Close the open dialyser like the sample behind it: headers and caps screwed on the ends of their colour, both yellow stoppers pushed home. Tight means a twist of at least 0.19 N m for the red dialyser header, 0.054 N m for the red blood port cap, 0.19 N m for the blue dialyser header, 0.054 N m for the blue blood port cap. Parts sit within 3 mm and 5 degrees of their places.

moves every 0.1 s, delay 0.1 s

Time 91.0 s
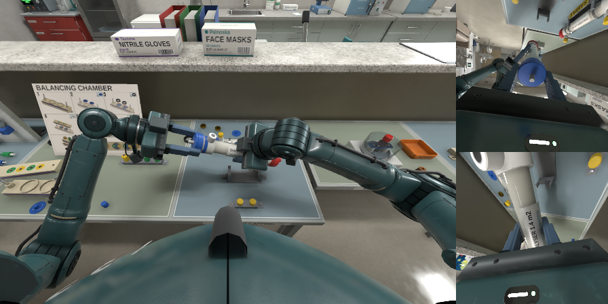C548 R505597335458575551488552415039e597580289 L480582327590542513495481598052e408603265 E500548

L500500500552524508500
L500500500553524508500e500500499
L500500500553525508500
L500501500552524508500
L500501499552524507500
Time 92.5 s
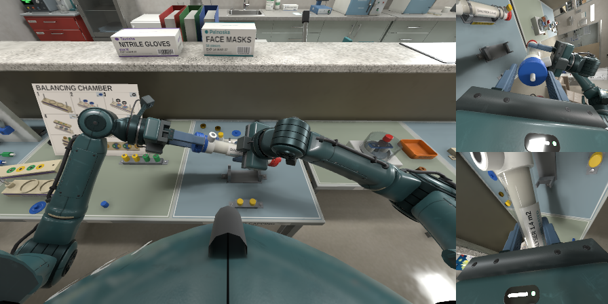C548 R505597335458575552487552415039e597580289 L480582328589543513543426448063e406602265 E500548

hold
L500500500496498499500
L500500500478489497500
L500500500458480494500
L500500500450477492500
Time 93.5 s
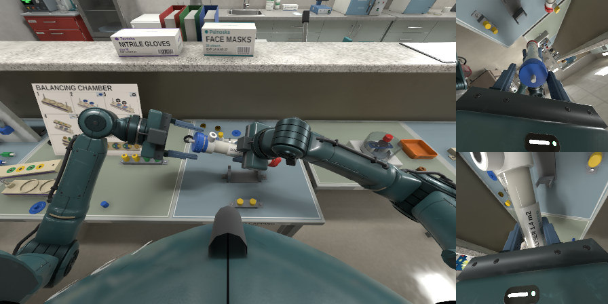C548 R505597335458575551487551415039e597580289 L481582327590543513521434572063e407603265 E500548

L500500500448475492500
L500500500448476492500
L500499500448476492500
L500499500448476492500e504501501
L500500500447476492500
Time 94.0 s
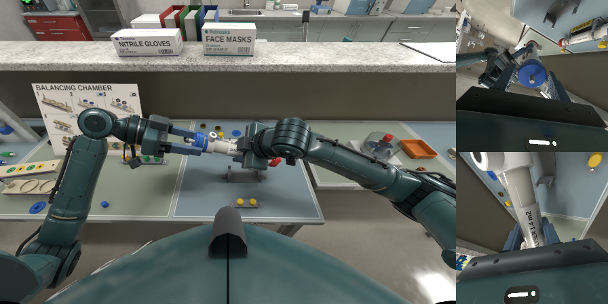C548 R505597335458575551487551415039e597580289 L480582327590542513474526593063e408603265 E500548

L500500500447476492500
L500500500448476493500e504502501
L500500500448476493500
L500500500448476492500
L500500500448475492500
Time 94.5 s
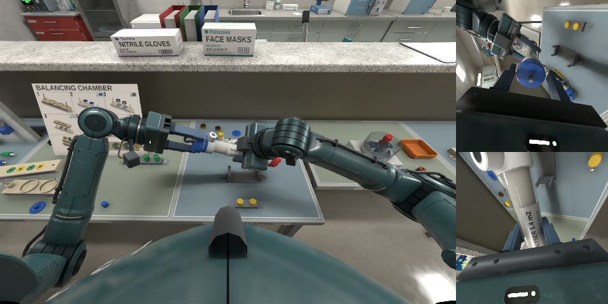C548 R505597335458575551487551415039e597580289 L481582328589543513456589510063e410604265 E500548

L500500500448475492500
L500500500451477493496e506502500
L500500500470486496500
L500500499490495498496
hold
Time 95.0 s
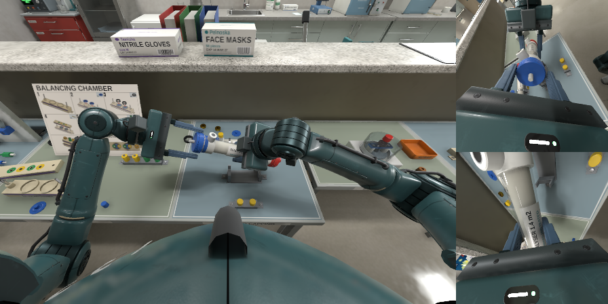C548 R505597335458575551488551415039e597580289 L480583328589543513476570432056e412605265 E500548

L500500500500501500496
hold
L500500499500500500496
L500500499
L500500499504502501496
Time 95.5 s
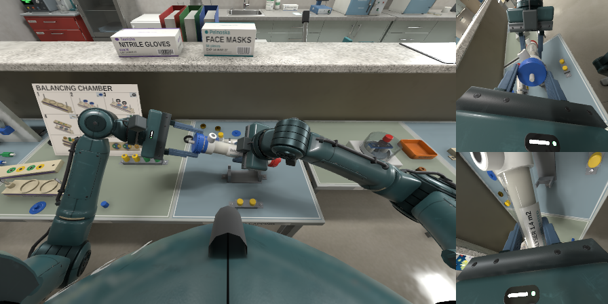C548 R505597335458575551488552415039e597580289 L481582327590542513477570432053e412605265 E500548

L500500500521510504505
L500501499540519506500
L500501499549523508500
L500500499550524508500
L500500500550524508500e499499501
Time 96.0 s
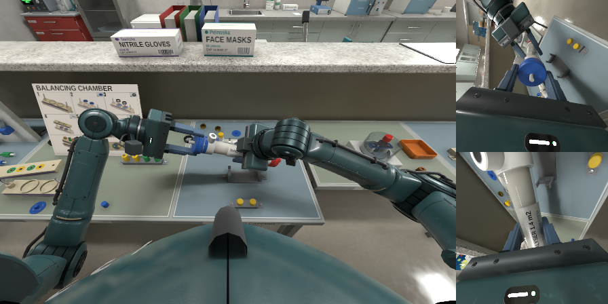C548 R505597335458575551488552415039e597580289 L481582328590542513458591492053e411605264 E500548

L500501500551524508500
L500501499550524508500
L500501499550523508500
L500500500550523508500
L500500500550524508500e499500501
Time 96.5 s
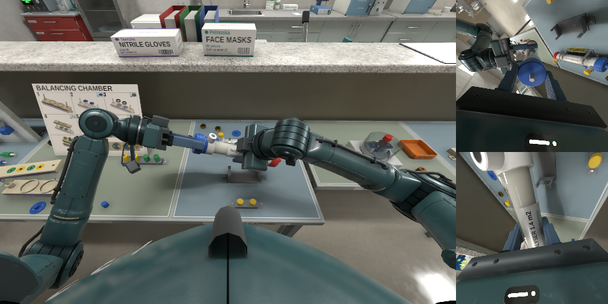C548 R505598335458575551489552415039e597580289 L481583328590542513466546582053e409604265 E500548

L500501500551524508500
L500501499550523508500
L500501499550523508500
L500501500550523508500
L500501500550524508500e500500500
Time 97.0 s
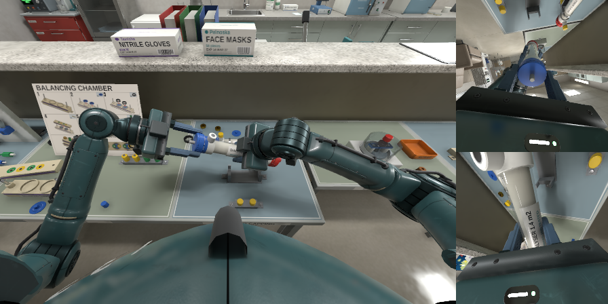C548 R505597335458575552488552415039e597580289 L481583328590542513510453588053e408603265 E500548

L500500500550524508500
L500500500550523508500
L500501499549523507500
L500501499542520506500
L500500500532515505500
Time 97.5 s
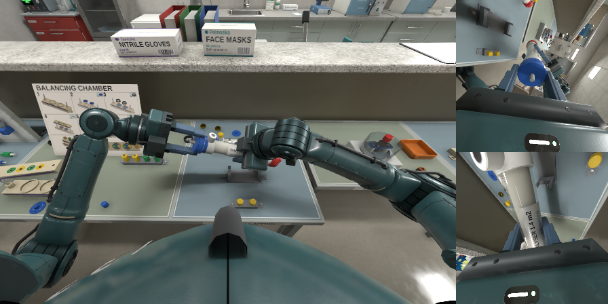C548 R505597335458575552488552415039e597580289 L481583328590543513542410505053e407602265 E500548

L500500500524511504500
L500500500518509503500
L500501499511505502500e503502500
hold
L500500500501501500500
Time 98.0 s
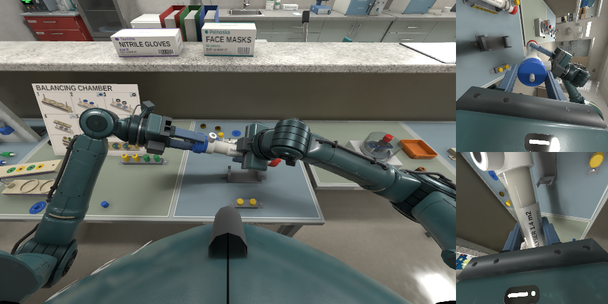C548 R505597335458574552488552416039e597580289 L481583327589543513545416468053e407602265 E500548

hold
hold
L500500499501500500512
hold
hold
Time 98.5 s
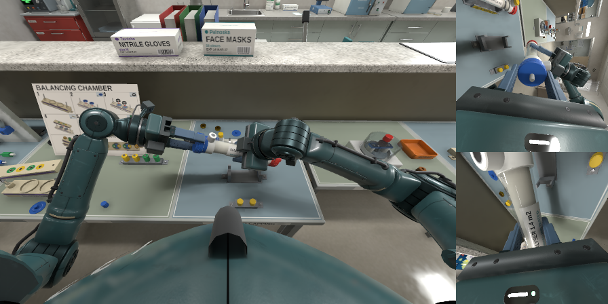C548 R505597335458574552488552416039e597580289 L481583327590543513544416468057e407602265 E500548

hold
L498499500
L491496499
L481491498499500501496
L468486495494498502500
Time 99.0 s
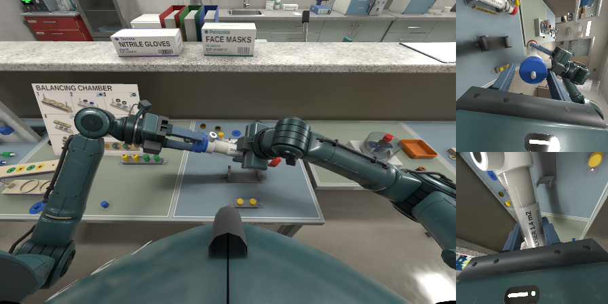C548 R505597335458575551487551415039e597580289 L478581327589543513545416468065e406602264 E500548

L457486494488494504496
L450498493478488507496
L447512492469482510496
L448526492464476513496
L452534494462471514496
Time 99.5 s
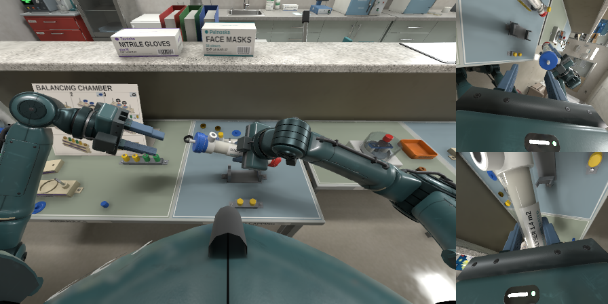C548 R505597335458575551487551415039e597580289 L453581323580559512558419512053e391593260 E500548

L455537494462466515496
L458536494465464515496
L458535494469462516496e486485487
L458535494471459517496e489488488
L458534494475457516495
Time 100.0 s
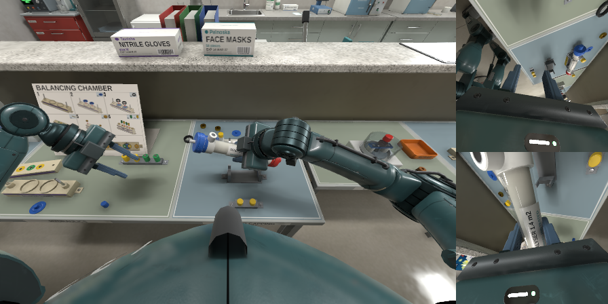C548 R505597335458575551487551415039e597580289 L428601320550586508536470588042e379582250 E500548

L456534494479456517500
L454535493482455518500
L453536493486455517500
L454535493491459516500
L458532494494466514500e501504490
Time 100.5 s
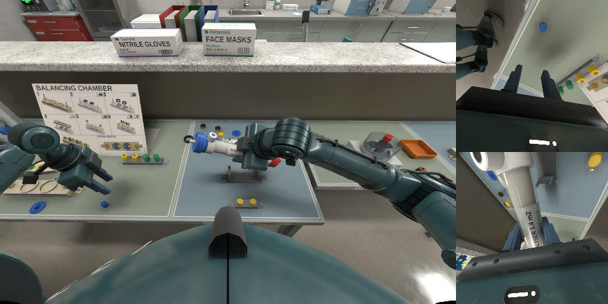C548 R505597335458575551487551415039e597580289 L403621316514599503458503591040e375578243 E500548

L468524495497476509500
L479517497499486506500
L489508498499494503500
L497502500
hold
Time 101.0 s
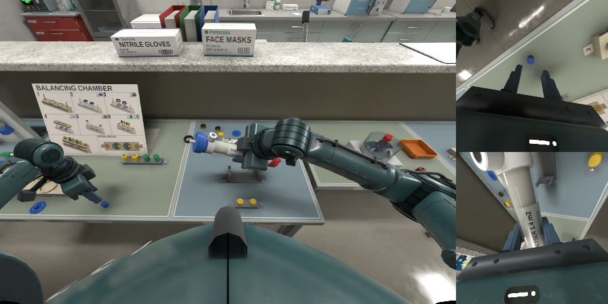C548 R505597335458575551487551415039e597580289 L390630313500600500431500572040e375579240 E500548

hold
L501510498
L501520497
L501527497
L501529498
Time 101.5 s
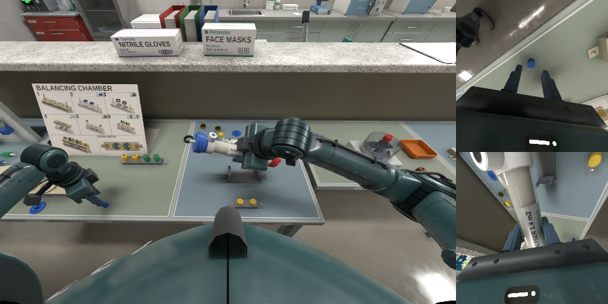C548 R505597335458575551487551415039e597580289 L390636313500600500431500573040e376580239 E500548

L501524499
L500515500
L500507500
hold
hold
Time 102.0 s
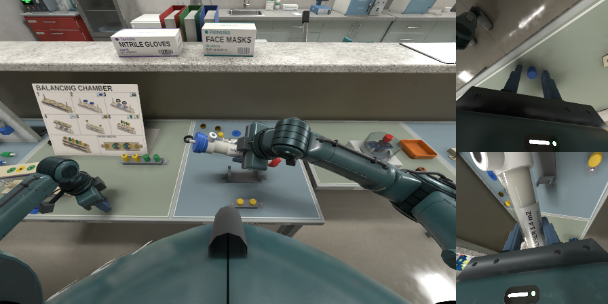C548 R505597335458575551487551415039e597580289 L390645312500600500431500573040e378584239 E500548

hold
L499500500500500501496
hold
L500499500500500500496
hold
L500500500500500500496
hold
